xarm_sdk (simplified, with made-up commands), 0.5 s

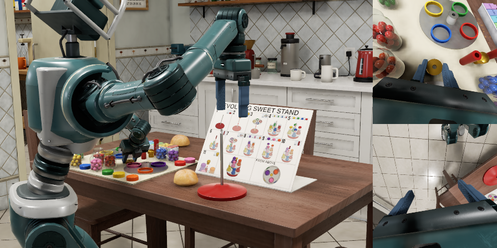R 339 -362 370, -1 0 -100, 0 100 0, 110. L 340 598 24, -6 69 -72, 100 10 1, 36. Base. Camera -233 -1522 575, 36 92 -18, 93 -37 -2
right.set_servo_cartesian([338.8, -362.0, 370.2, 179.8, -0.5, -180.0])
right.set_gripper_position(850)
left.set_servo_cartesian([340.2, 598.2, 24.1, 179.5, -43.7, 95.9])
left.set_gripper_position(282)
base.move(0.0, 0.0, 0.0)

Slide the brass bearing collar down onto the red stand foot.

right.set_servo_cartesian([338.8, -362.0, 370.3, 179.8, -0.5, -180.0])
left.set_servo_cartesian([349.2, 575.4, 60.5, 179.1, -44.0, 90.8])
left.set_gripper_position(204)
base.move(0.1, -0.1, 0.0)
